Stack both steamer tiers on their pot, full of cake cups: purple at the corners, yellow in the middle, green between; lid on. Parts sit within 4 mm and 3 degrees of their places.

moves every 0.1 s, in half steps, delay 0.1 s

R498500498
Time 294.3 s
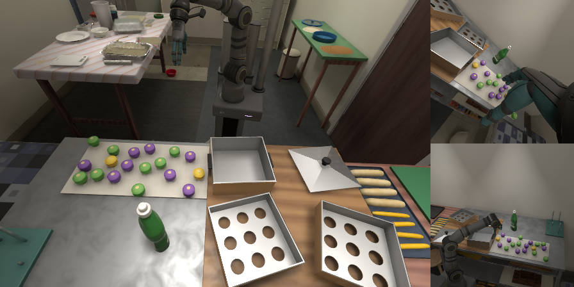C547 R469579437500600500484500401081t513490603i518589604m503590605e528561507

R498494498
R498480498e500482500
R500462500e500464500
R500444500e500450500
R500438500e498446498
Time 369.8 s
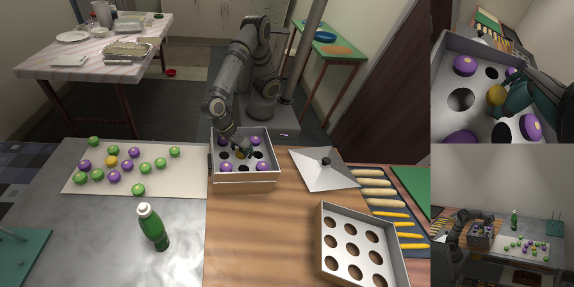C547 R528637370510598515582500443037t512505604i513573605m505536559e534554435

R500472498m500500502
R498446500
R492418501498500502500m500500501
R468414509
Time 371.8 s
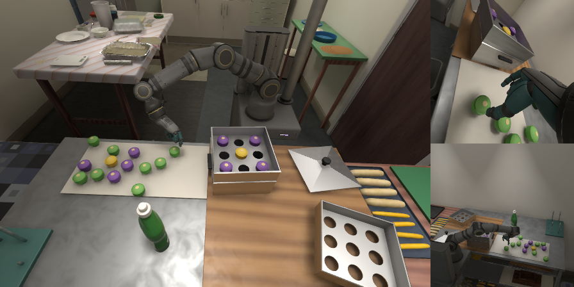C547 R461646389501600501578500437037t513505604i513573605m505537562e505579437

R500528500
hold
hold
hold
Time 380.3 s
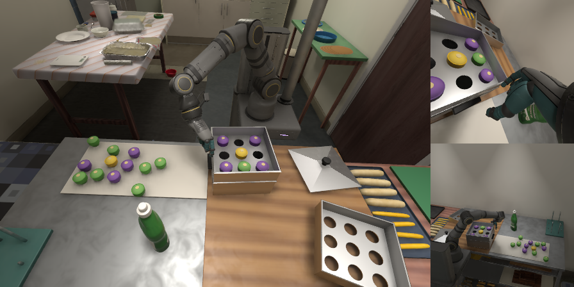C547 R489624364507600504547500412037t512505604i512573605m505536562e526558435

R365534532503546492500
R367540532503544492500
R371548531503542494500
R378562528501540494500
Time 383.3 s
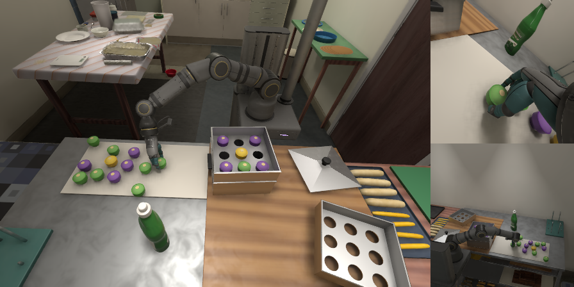C547 R448659373517599500498500400028t512511604i512567605m505536562e503585433

Rt500499500i500499500
Rt501503500i501496500
Rt501507500i501494500m500500497
R500492500
R500480500t500508499i501493499
R502460500500498500500i501492499m500500497
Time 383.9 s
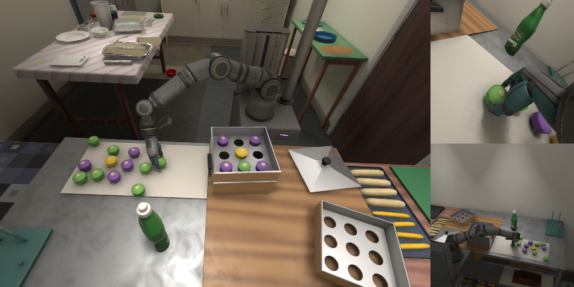C547 R448658373517599500499500400026t513512604i513566606m505536559e503585433

R504438499500494500500
R514414498500486500500m500500497
R529394497500478500500
R551386497500472500500
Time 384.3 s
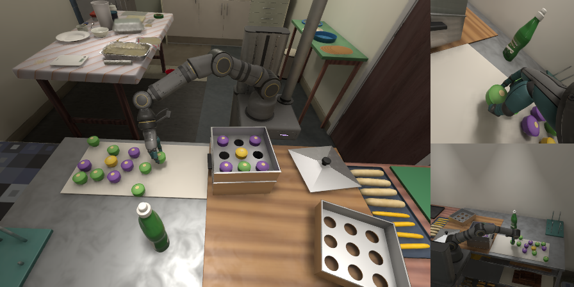C547 R450645373517599501505500400026t512512604i513565605m505537556e505580433

R572388496500468500500m500501498
R592400495500464498500
R606414496500462498500
R619430494500460498500
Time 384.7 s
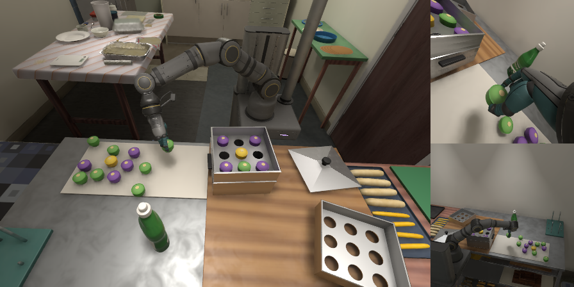C547 R463628373516599504524500403027t512512604i513565605m505537554e513569435

R627442493500458500500
R633454494500456498500
R637464495500456498500e560450516
R639474495500456498500
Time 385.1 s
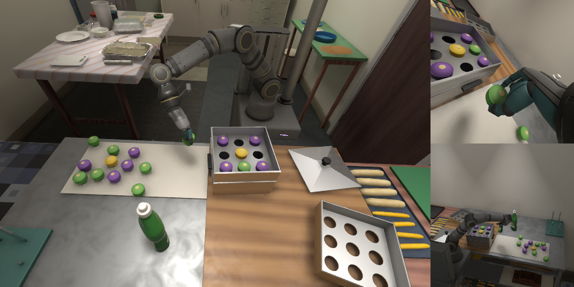C547 R485620372515599508546500411027t512512604i513565605m505538554e523559437

R639482495500456500500
R641488494502456500500
R641492494502456498500t501508500
R641496494502458498500
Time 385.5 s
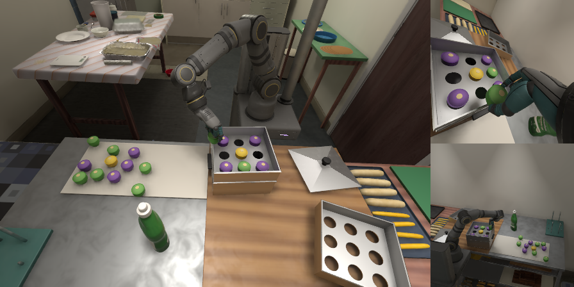C547 R508617372512599512567500426027t512512604i513565605m505538554e534553439

R639500495500460498500
R639508495500462498500
R635518495500464498500
R623534494500468500500
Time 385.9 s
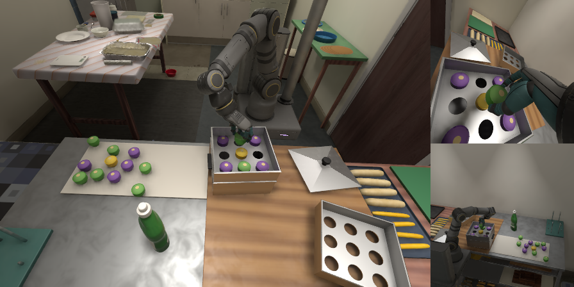C547 R530618371510598514582500443027t513512605i513565605m505538554e544549439

R596552496500474500500
R565560499500482500500
R535556498500488498500
R514542498
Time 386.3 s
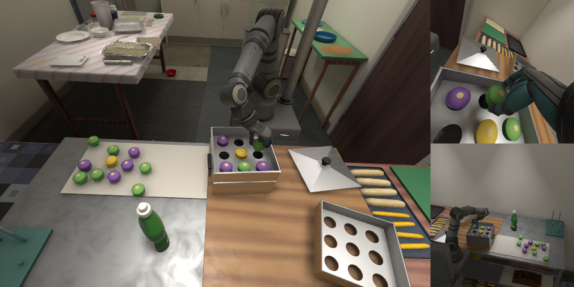C547 R544627371508598515588500453027t513512605i513565605m505538554e545549438

R504524499
hold
hold
hold
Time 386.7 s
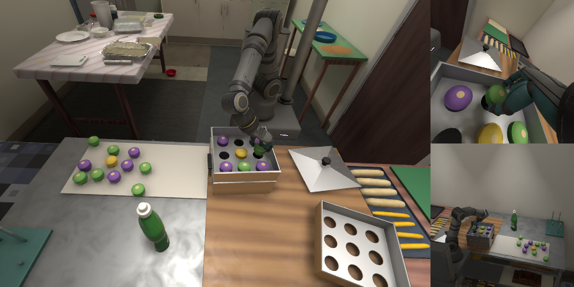C547 R544630371508598516589500454027t513512605i513565605m505538554e544550437

R498512500
R498524502
R500534502
R500534500
R500530500
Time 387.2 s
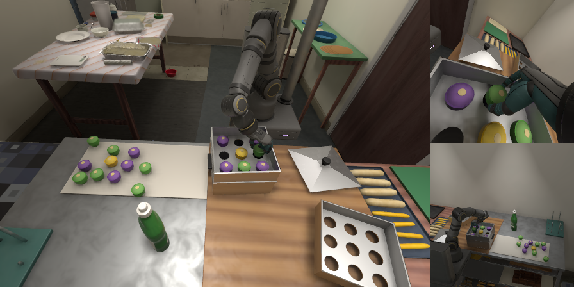C547 R544634371508598516589500454027t513512605i513565605m505538554e542551436

R500524500
R500516500
hold
hold
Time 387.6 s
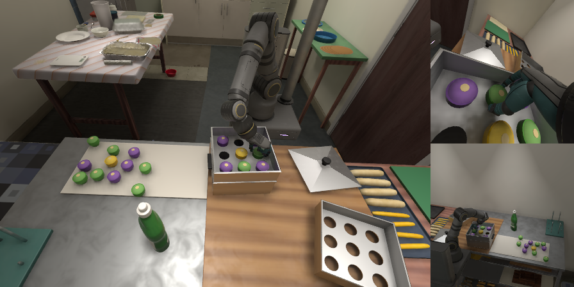C547 R544637371508598516589500454027t513512605i513565605m505538554e540551435

hold
Rt501504500i500496500
Rt499500500i500500501
Rt500499500i500501500
Rt500498500i500501500
Rt500498500i500502499
Rt500497500i500503500
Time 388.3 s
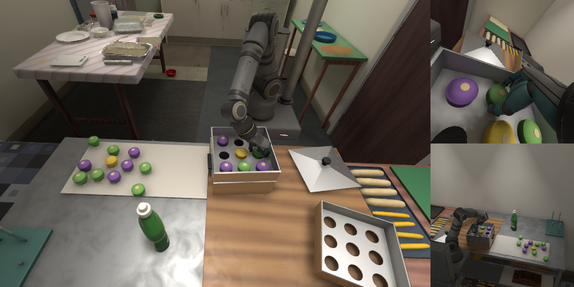C547 R544638371508598515589500454030t513510605i513568606m505538554e540551435

Rt500494500i500506500m500499503
Rt500495500m500500505
Rm500499506
Rm500500505
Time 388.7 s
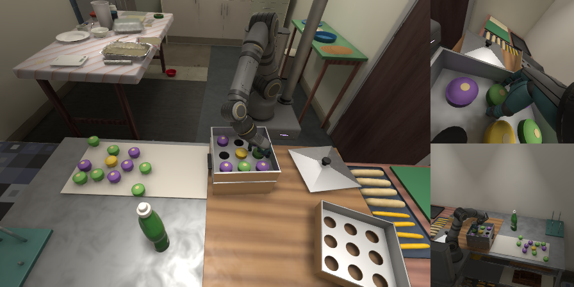C547 R544638371508598516589500454037t513505605i513573606m505537559e540551435

R498490500
R498472500
R494446499m500500501
R490420498500502502500
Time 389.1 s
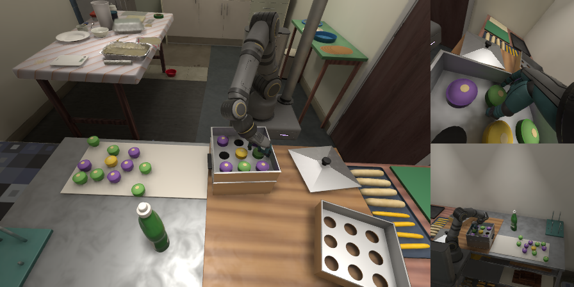C547 R544634371508598515589500454038t513504605i513573606m505537562e542550436

R468414497498506502500
R430424496495514503500t500501500
R393448496493522503500
R371474496493528505500
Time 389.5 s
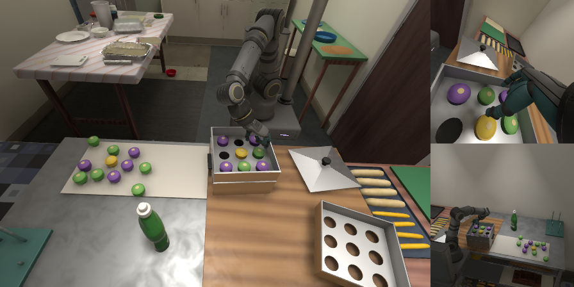C547 R535621370507599513586500448038t513505605i513573606m505537562e545549439

R361494497491530505500
R359506496491532507500e441520502
R359514496490534509500
R359518496490536510500
